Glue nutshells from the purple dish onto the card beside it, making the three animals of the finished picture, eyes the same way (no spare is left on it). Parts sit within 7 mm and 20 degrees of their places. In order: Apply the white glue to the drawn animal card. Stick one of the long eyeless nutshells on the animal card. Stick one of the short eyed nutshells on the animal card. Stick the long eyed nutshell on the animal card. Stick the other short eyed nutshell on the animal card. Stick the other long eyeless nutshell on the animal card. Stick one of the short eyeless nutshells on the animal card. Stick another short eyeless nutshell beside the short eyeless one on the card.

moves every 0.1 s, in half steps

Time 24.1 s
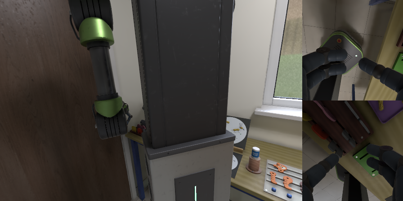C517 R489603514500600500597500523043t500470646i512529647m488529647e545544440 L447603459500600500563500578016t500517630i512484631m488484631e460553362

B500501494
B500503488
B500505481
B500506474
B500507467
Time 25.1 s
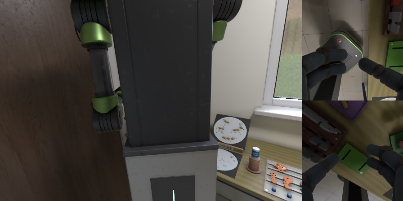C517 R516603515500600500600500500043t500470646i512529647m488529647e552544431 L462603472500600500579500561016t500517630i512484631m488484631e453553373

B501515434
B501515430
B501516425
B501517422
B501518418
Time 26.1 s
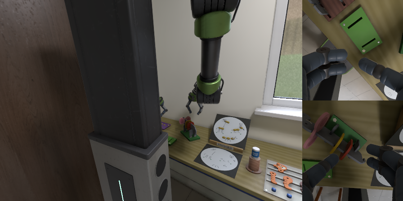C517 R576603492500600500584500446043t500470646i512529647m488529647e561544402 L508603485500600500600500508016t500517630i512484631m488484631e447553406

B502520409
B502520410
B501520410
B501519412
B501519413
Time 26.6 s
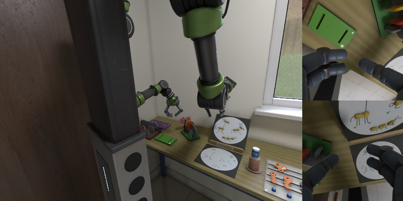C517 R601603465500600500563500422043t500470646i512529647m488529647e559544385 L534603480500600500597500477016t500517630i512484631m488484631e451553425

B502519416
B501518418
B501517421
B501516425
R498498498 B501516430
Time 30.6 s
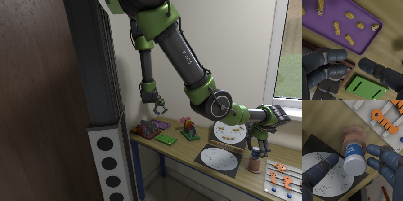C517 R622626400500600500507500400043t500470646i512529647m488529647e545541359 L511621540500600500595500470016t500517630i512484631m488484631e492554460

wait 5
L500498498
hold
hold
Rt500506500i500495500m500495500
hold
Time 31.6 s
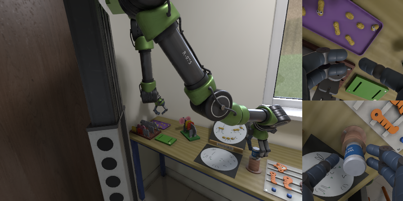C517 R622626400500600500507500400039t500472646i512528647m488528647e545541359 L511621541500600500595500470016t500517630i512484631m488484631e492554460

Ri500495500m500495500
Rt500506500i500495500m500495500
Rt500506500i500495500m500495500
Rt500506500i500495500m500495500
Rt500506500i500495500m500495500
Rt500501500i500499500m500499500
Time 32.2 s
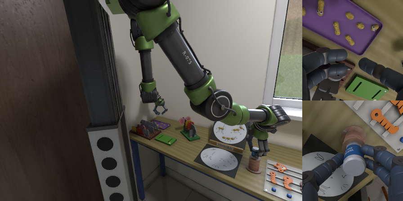C517 R622626400500600500507500400024t500480646i512521647m488521647e545541359 L511621541500600500595500470016t500517630i512484631m488484631e492554460

Rt500504498i500497499m500497499
Rt500507497i500495498m500495498
hold
Ri500494498m500494498
Rt500507498
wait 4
R498498496
hold
hold
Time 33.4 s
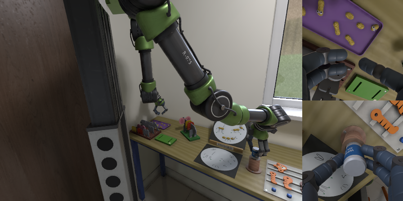C517 R622626400500600500507500400022t500481645i512520646m488520646e545541359 L511621541500600500595500470016t500517630i512484631m488484631e492554460

R498476498
R498452498
R498428498
R498414500
R494402506
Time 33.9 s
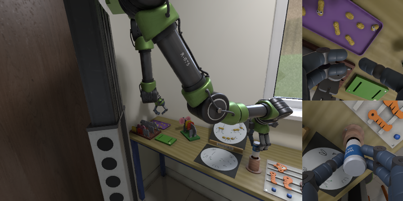C517 R622616400500600500507500400022t500481645i512520646m488520646e542543358 L511621541500600500595500470016t500517630i512484631m488484631e492554460

R483400515
R461422541
R439456566
R426502581
R426538581
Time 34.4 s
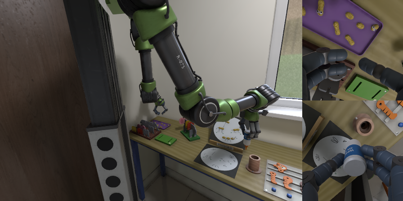C517 R614606409500600500507500400022t500481645i512520646m488520646e536546359 L511621541500600500595500470016t500517630i512484631m488484631e492554460

R439576566
R457600547
R470602530
R481590519
R487568509
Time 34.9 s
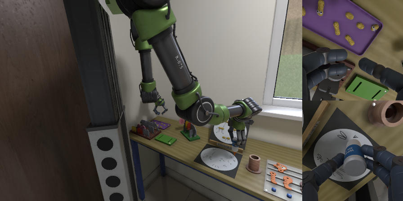C517 R607623418500600500507500400022t500481645i512520646m488520646e533546362 L511621541500600500595500470016t500517630i512484631m488484631e492554460

R492550503
R496530500
R496516500
R495506508
R491500517
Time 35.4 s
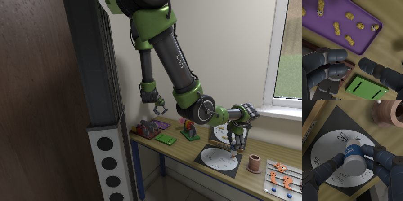C517 R606628419500600500507500400022t500481645i512520646m488520646e534545363 L511621541500600500595500470016t500517630i512484631m488484631e492554460

R488498523
R488496523
R491486517
R491478507
R479478486
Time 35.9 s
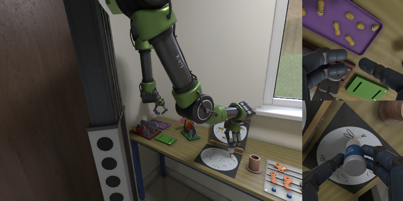C517 R605627423500600500507500400022t500481645i512520646m488520646e534545365 L511621541500600500595500470016t500517630i512484631m488484631e492554460

R466488472
R466504470
R475516478
R489516489
R492512497
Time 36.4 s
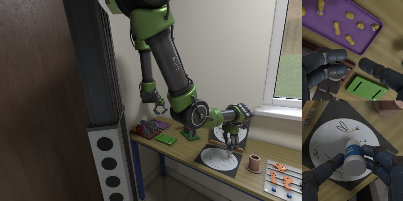C517 R600628419500600500507500400022t500481645i512520646m488520646e528548361 L511621541500600500595500470016t500517630i512484631m488484631e492554460

R486504503
R471500508
R461498509
R459496509
R470488506
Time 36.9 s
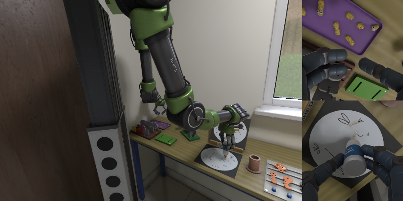C517 R595628421500600500507500400022t500481645i512520646m488520646e525549360 L511621541500600500595500470016t500517630i512484631m488484631e492554460

R483478511
R492478533
R497484564
R498492588
R497500594
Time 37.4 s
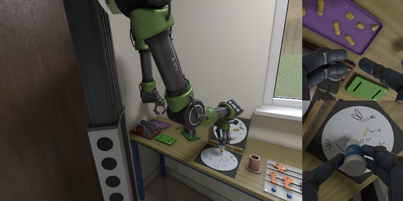C517 R594625430500600500507500400022t500481645i512520646m488520646e526549363 L511621541500600500595500470016t500517630i512484631m488484631e492554460

R497510570
R497518540
R497518514
R496510504
R489504511
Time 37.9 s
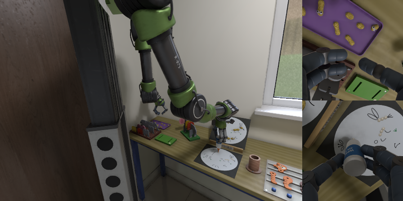C517 R593628437500600500507500400022t500481645i512520646m488520646e530546369 L511621541500600500595500470016t500517630i512484631m488484631e492554460

R482500523
R478498531
R476496530
R480486523
R487476511
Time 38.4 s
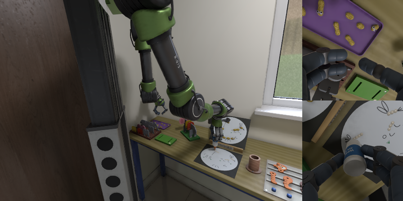C517 R590628442500600500507500400022t500481645i512520646m488520646e529546371 L511621541500600500595500470016t500517630i512484631m488484631e492554460

hold
hold
R498492498
hold
hold
hold
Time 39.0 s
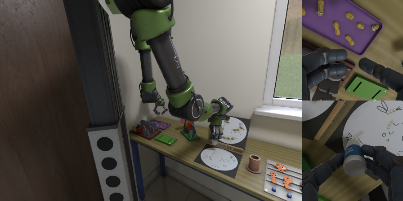C517 R590625443500600500507500400022t500481645i512520646m488520646e528546370 L511621541500600500595500470016t500517630i512484631m488484631e492554460

R469498482
R440498464
R415500450
R413502448
R435510459
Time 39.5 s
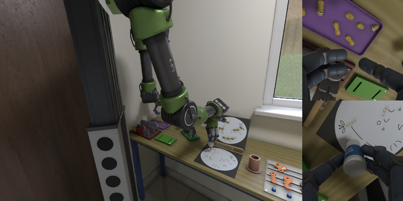C517 R580625437500600500508500400022t500481645i512520646m488520646e519550363 L511621541500600500595500470016t500517630i512484631m488484631e492554460

R462520475
R483518489
R496512494
R509506489
R520502479
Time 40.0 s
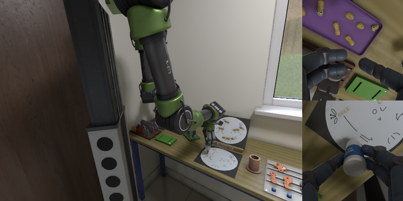C517 R576628434500600500508500400022t500481645i512520646m488520646e515552360 L511621541500600500595500470016t500517630i512484631m488484631e492554460

R526498474
R526496472
R520486479
R509476483
R488476467
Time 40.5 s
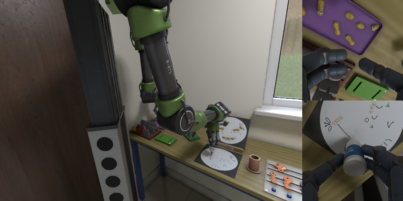C517 R580627430500600500507500400022t500481645i512520646m488520646e516552359 L511621541500600500595500470016t500517630i512484631m488484631e492554460

R466484443
R451494424
R446500418
R458510439
R475520462
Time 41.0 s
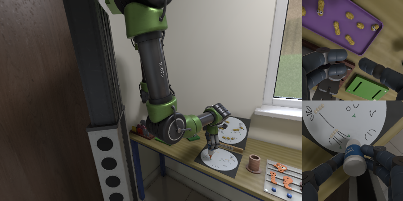C517 R573626418500600500507500400022t500481645i512520646m488520646e506554350 L511621541500600500595500470016t500517630i512484631m488484631e492554460

hold
R498512494
R507506492
R513502487
R519500481
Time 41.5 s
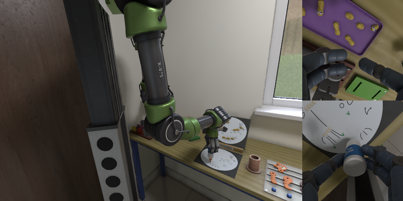C517 R573628416500600500507500400022t500481645i512520646m488520646e505554349 L511621541500600500595500470016t500517630i512484631m488484631e492554460

R519496481
R515486485
R509478491
R509478491
R509488489
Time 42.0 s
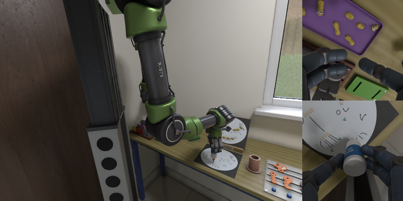C517 R576626414500600500507500400022t500481645i512520646m488520646e506554350 L511621541500600500595500470016t500517630i512484631m488484631e492554460

R507504488
R505516492
R500518496
R500512496
R507504492
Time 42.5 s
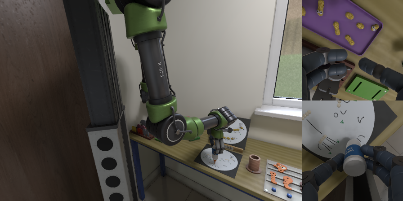C517 R577628413500600500507500400022t500481645i512520646m488520646e507554350 L511621541500600500595500470016t500517630i512484631m488484631e492554460

R515500487
R521500483
R521496483
R517486487t500506498i500494498m500494498
R511476493
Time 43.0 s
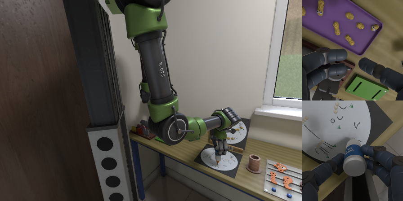C517 R580628410500600500507500400022t500481645i512520646m488520646e509554350 L511621541500600500595500470016t500517630i512484631m488484631e492554460

R509478493
R509488493
R507506492
R506518494
R502518496
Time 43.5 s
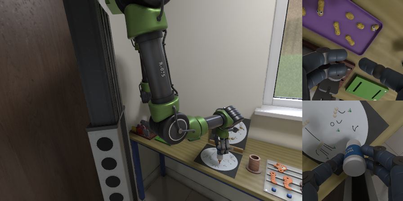C517 R582627409500600500507500400022t500481645i512520646m488520646e509554351 L511621541500600500595500470016t500517630i512484631m488484631e492554460

hold
R506504494
R515500491
R523498488
R525496488
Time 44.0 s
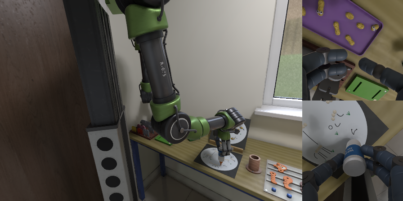C517 R584628408500600500507500400022t500481645i512520646m488520646e511553351 L511621541500600500595500470016t500517630i512484631m488484631e492554460

R519486489
R509478493
R502478496
hold
hold
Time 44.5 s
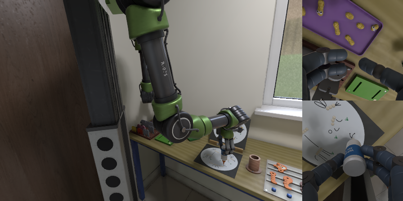C517 R587626407500600500507500400022t500481645i512520646m488520646e512553352 L511621541500600500595500470016t500517630i512484631m488484631e492554460

hold
R498498498
hold
R500494498
R506474496
R517446493
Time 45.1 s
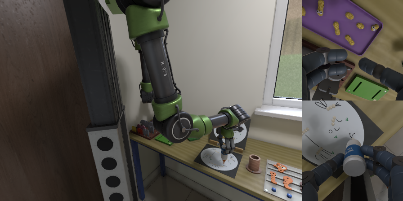C517 R587624407500600500507500400022t500481645i512520646m488520646e512553352 L511621541500600500595500470016t500517630i512484631m488484631e492554460

R535412490
R551390488
R582400480
R608426476
R630458469
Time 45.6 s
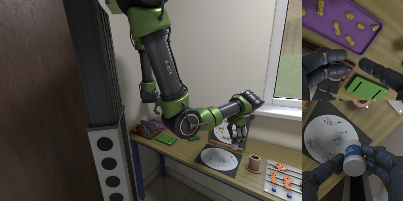C517 R600607404500600500507500400022t500481645i512520646m488520646e520552354 L511621541500600500595500470016t500517630i512484631m488484631e492554460

R639482468
R627492469
R602498473
R563498482
R533498490
